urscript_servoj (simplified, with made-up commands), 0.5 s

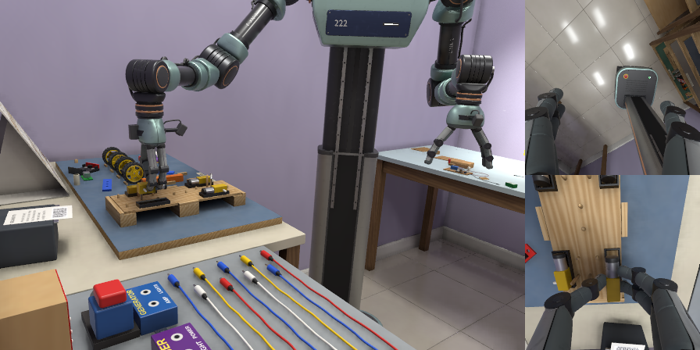R joints 21 32 67 30 -91 -53, 501 -492 107, 0 1 -100, 76 65 0, 13, tips 0 -15 145, 12 14 147, -12 15 147. L joints -28 8 137 8 -108 96, 256 252 148, 0 0 -100, 0 -100 0, 126, tips 0 75 145, 12 -74 147, -12 -74 147. Torso joints 934. Base. Camera 1361 -149 379, -96 -10 -27, -12 99 4
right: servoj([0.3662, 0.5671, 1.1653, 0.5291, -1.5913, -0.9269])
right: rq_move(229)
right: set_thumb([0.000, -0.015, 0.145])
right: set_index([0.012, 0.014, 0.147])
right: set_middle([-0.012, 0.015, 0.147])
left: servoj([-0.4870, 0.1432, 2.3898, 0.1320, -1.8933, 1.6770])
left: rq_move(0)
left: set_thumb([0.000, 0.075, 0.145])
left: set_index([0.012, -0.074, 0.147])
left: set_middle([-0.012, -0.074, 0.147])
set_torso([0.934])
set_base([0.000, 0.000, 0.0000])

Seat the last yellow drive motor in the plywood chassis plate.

right: servoj([0.3651, 0.5466, 1.1141, 0.5056, -1.5409, -0.9453])
right: rq_move(255)
right: set_thumb([0.000, -0.002, 0.139])
right: set_index([0.012, 0.004, 0.143])
right: set_middle([-0.012, 0.004, 0.143])
left: servoj([-0.4888, 0.1425, 2.3912, 0.1305, -1.8924, 1.6763])
